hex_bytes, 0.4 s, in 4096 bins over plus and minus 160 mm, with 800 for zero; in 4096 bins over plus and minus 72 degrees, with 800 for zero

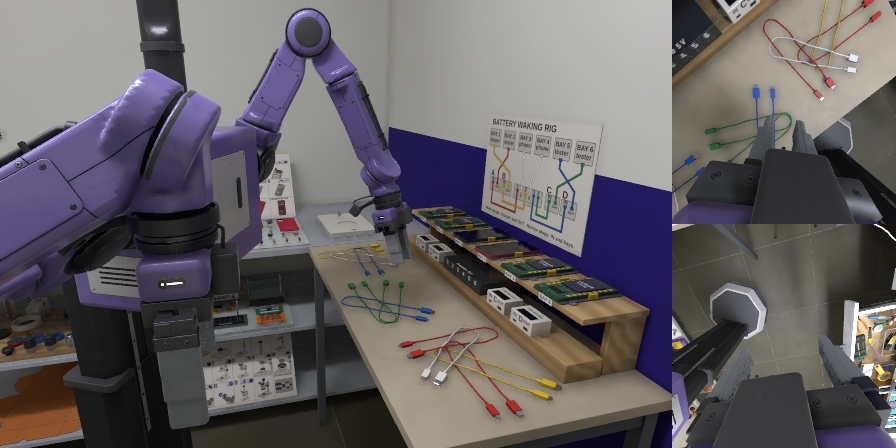R -129 241 333, 0 100 0, 21 0 -98, 94. L 152 386 965, 24 95 -19, -57 -1 -82, 29. Base. Camera 556, 0 30 95, 100 1 0

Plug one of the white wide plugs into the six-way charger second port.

800800800800800800000BE6BDEAEE5E4815C61B16800800800
